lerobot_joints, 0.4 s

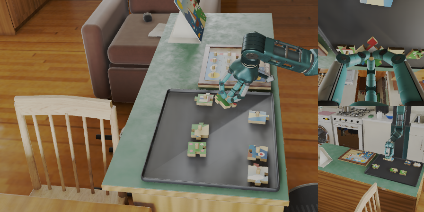R joints -1 3 110 -38 -111 -59, 444 -70 89, 42 -7 -90, 56 81 19, 7, tips 0 -11 152, 11 6 152, -11 6 152. Torso joints 748. Base. Camera 618 1096 879, 5 -82 -57, -100 0 -7
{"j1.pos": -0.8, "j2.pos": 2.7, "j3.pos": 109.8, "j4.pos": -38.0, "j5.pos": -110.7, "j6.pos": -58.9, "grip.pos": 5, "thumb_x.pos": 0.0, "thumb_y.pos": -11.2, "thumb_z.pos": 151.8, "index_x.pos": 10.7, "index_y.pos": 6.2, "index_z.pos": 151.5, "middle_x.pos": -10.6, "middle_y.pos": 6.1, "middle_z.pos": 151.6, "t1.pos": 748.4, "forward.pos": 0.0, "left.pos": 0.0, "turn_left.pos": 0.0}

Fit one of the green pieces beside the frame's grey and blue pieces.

{"j1.pos": 16.9, "j2.pos": 8.5, "j3.pos": 102.8, "j4.pos": -19.5, "j5.pos": -109.9, "j6.pos": -24.4, "grip.pos": 0, "thumb_x.pos": 0.0, "thumb_y.pos": -3.7, "thumb_z.pos": 148.3, "index_x.pos": 1.6, "index_y.pos": 0.7, "index_z.pos": 146.6, "middle_x.pos": -1.5, "middle_y.pos": 0.7, "middle_z.pos": 146.6, "t1.pos": 748.4, "forward.pos": 0.0, "left.pos": 0.0, "turn_left.pos": 0.0}
